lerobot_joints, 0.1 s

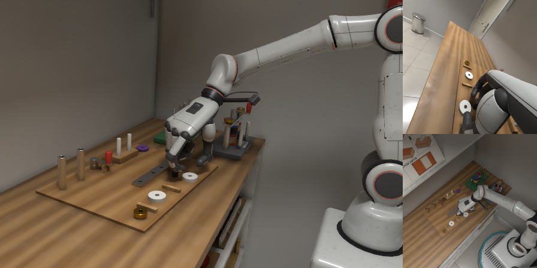R joints -4 4 113 25 64 -105, 532 168 895, 0 0 -100, 35 94 0, 27, tips 23 33 155, 24 100 156, 9 61 105, -14 57 94, -30 55 85. Torso joints 363. Base. Camera 168 930 1276, 39 -87 -31, -90 -43 9
{"j1.pos": -4.4, "j2.pos": 3.5, "j3.pos": 112.8, "j4.pos": 25.0, "j5.pos": 63.9, "j6.pos": -105.2, "grip.pos": 20, "thumb_x.pos": 23.3, "thumb_y.pos": 32.6, "thumb_z.pos": 154.6, "index_x.pos": 23.5, "index_y.pos": 100.0, "index_z.pos": 156.0, "middle_x.pos": 9.3, "middle_y.pos": 61.4, "middle_z.pos": 104.8, "ring_x.pos": -14.3, "ring_y.pos": 56.9, "ring_z.pos": 94.3, "little_x.pos": -30.0, "little_y.pos": 55.3, "little_z.pos": 84.5, "t1.pos": 362.5, "forward.pos": 0.0, "left.pos": 0.0, "turn_left.pos": 0.0}

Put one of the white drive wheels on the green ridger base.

{"j1.pos": -4.4, "j2.pos": 3.8, "j3.pos": 113.0, "j4.pos": 25.3, "j5.pos": 63.5, "j6.pos": -105.5, "grip.pos": 20, "thumb_x.pos": 23.7, "thumb_y.pos": 33.2, "thumb_z.pos": 154.6, "index_x.pos": 23.5, "index_y.pos": 100.1, "index_z.pos": 155.9, "middle_x.pos": 9.3, "middle_y.pos": 61.6, "middle_z.pos": 104.5, "ring_x.pos": -14.4, "ring_y.pos": 57.5, "ring_z.pos": 93.7, "little_x.pos": -29.6, "little_y.pos": 55.3, "little_z.pos": 84.6, "t1.pos": 362.5, "forward.pos": 0.0, "left.pos": 0.1, "turn_left.pos": 0.0}
